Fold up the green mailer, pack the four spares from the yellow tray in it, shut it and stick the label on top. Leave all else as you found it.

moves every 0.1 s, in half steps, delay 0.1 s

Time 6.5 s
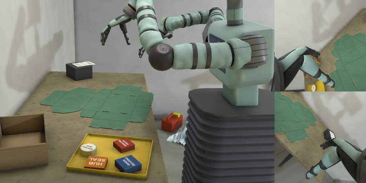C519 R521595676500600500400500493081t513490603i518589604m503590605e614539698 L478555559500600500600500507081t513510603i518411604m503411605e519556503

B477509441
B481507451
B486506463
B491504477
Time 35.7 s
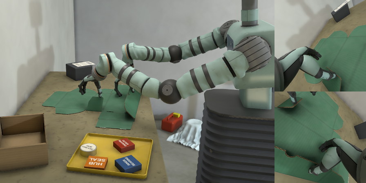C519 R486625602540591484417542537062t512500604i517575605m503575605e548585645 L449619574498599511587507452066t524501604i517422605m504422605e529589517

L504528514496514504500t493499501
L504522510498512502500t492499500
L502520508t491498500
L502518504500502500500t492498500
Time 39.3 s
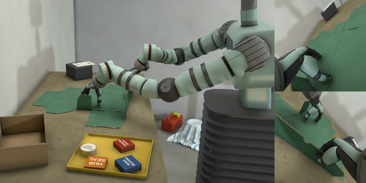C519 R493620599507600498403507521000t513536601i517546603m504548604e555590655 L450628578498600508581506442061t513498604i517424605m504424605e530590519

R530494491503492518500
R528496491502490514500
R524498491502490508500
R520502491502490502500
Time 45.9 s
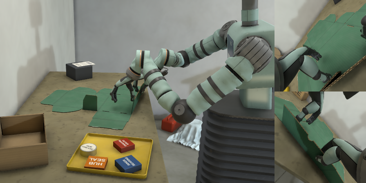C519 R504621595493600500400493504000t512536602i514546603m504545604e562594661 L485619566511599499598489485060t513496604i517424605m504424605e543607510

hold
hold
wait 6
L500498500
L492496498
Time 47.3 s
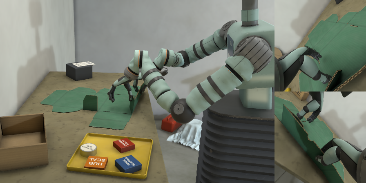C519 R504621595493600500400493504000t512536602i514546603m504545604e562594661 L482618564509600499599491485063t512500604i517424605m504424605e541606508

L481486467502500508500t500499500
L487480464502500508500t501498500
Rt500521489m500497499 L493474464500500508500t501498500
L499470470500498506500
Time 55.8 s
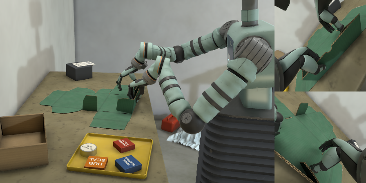C519 R489619600511599498402511516058t513505605i517575605m503576605e553587655 L498621569493600502597507478000t513467603i517458605m506458605e550613502

R504498498
hold
Rt500497499
hold
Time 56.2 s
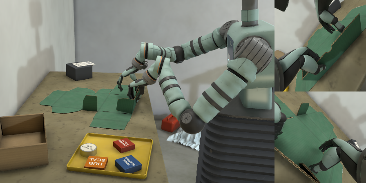C519 R490619600511599498402511516059t514504605i517575605m503576605e553587655 L498621569493600502597507478000t513467603i517458605m506458605e550613502

hold
hold
hold
Rt499498500
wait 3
Rt499499500
hold
hold
Rt499499500
hold
Rt499499500
hold
R498498500
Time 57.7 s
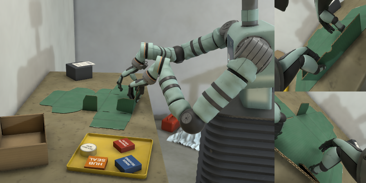C519 R490619600511599498402511516060t512502604i517575605m503576605e553587655 L498621569493600502597507478000t513468603i517458605m506458604e550613502

R492496506500500502500
R486494512500500504500
R481492521502500506500
R479488529502500508500 Lt504476488m499509495
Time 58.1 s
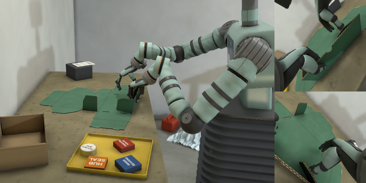C519 R487618602509600498402510516061t512502604i517575605m503576605e553587656 L498621569493600502597507478000t513468603i517458605m506458604e549613502

R485486534502500508500
R491486538502500508500t500501500 Li499515493m498510495
R499482538500500508500e515488532 Lm498511494
R505476536500500508500t501501500
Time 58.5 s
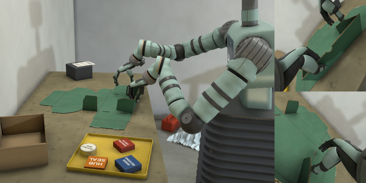C519 R484616610503600500401503516061t512502604i517575605m503576605e555585660 L498621569493600502597507478000t514468603i518458605m505458604e549613502

R509470528500500506500 Li498514493m500506497
R509466520502500504500 Lm501502499
R504466508
R496470502 Lt503476488m500506497
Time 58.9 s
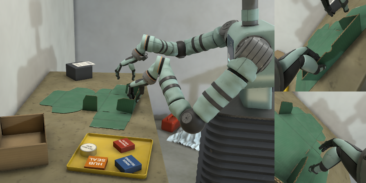C519 R486609616499600500401499516060t513503604i517575605m503576605e558583666 L498621569493600502597507478000t514467603i518457605m503458605e550613502

R496482500 L500510500
Lt503476489m501506498
Lm501504499
hold
Lm501506497
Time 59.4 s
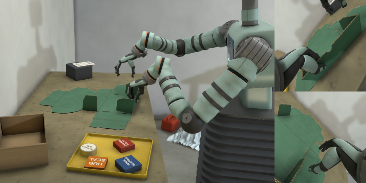C519 R485606616499600500401499516060t513503604i517575605m503576605e557580666 L498621569493600502597507478000t514467603i518457605m503458605e550613502

hold
hold
R498500500
hold
R500498500
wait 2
R498496508498500502500 L502504498500500500500t501488495i499508497m500503498
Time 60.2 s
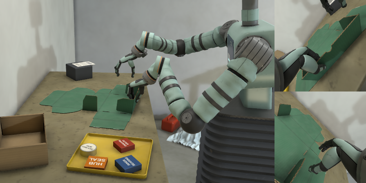C519 R485606616499600500401499516060t513503604i517575605m503576605e557581666 L498621569493600502597507478000t514467603i518457605m503458605e550613502

R493496518 L504498498t500501500i500501500m500501500
R483498533496500506500 Li500499500m500499500
R471502541494498508500 Lt500501500i500499500m500499500
R457508547494498510500 Lt500501500i500498500m500497500
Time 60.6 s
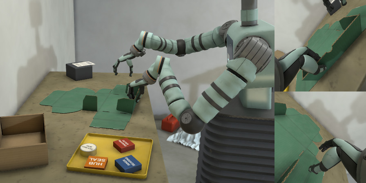C519 R481607621496600498401496516060t513503604i517575605m503576605e559581669 L498621569493600502597507478001t514470604i519456606m503457605e550613502

R443516550494498512500 Lt500502500i500497500m500497500
R435526546494498512500 L500494500t500509500i500489499m500489500
R433534540492498512500 L500490500t499514501i500484500m500484500
R437538532492498514500 L500474500t499518501i499481500m500486500
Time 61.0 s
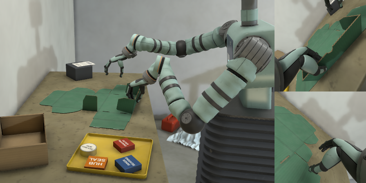C519 R468612631489599493402490514060t513503604i517575605m503576605e560582669 L498620569493600502597507478013t513475604i519449605m503449605e550613502

R445542526492498514500 L502456500500502500500t500519500i499482500m500482500
R456542517494498512500 L502452502500508502500t500519500i499483500m500482500e480486511
R468538511496500510500 L500460508500514502500t500517500i500483500m500480500
R480528505496500508500 L494472512498522500500t500516498i500486500m500482499
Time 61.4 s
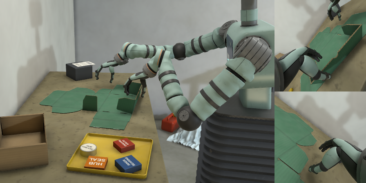C519 R455622637480597487403481514060t513503604i517575605m503576605e557585664 L497612570492600502596508473064t513500605i518423606m503424606e546611505

R488518502 L492484516498528502500t500509499i500492500
L491492518498530502500t500504499i500495499m500494500
R500498498500500502500 L491496518498532502500
L491494518498534502500
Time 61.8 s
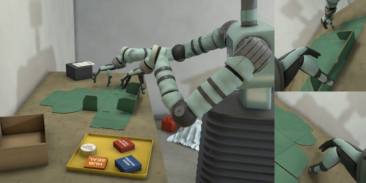C519 R453625637478596486403480514060t513503604i517575605m503576605e557586662 L495610574492600501589508454081t513509604i518414605m503412605e543607504

L491496520498534502500
L491496520498534502500
L491496520498534502500
L491496520498532502500
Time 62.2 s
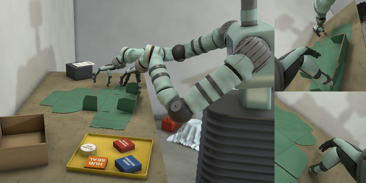C519 R453625637477596486403479514060t513503604i517575605m503576605e557586662 L493609579491600502574508433081t513509604i518416606m503412606e538603502

L491498520498532502500
L488498516498534502500
L488500514498534502500
L488502510498532502500
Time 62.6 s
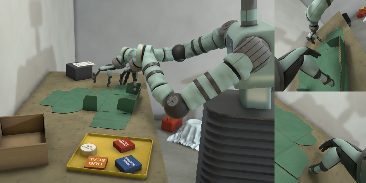C519 R453625637477596486403479514060t513503604i517575605m503576605e557586662 L490610583490599502554507416081t513509604i518416606m503412606e535599502

L486508506498532502500
L484510504498534502500
L484512502498534502500
L484514502498534502500
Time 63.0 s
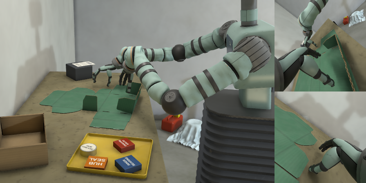C519 R453625637477596486403479514060t513503604i517575605m503576605e557586662 L486612585489599503531506405081t513509604i518416606m503412606e533596503

L486514502498534502500
L484512500496532502500
L484514500496532502500
L486522500498528502500
